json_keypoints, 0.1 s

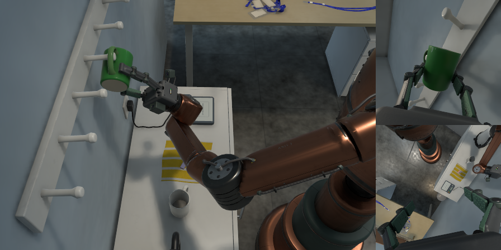R 509 48 1621, 0 0 -100, 0 100 0, 138. L 621 548 1419, 40 60 70, 61 39 -69, 76. Camera 15 833 2076, 44 -39 -81, -68 -73 -2
{"right": {"points": [508.8, 48.5, 1741.3, 508.8, -30.6, 1621.3, 508.8, 127.4, 1621.2]}, "left": {"points": [573.3, 476.6, 1335.5, 650.3, 567.2, 1386.1, 591.9, 529.4, 1452.0]}}

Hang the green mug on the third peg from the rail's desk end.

{"right": {"points": [508.4, 47.9, 1741.4, 508.4, -31.1, 1621.4, 508.4, 126.9, 1621.4]}, "left": {"points": [578.4, 482.4, 1336.0, 650.7, 569.9, 1391.9, 601.8, 538.3, 1447.1]}}
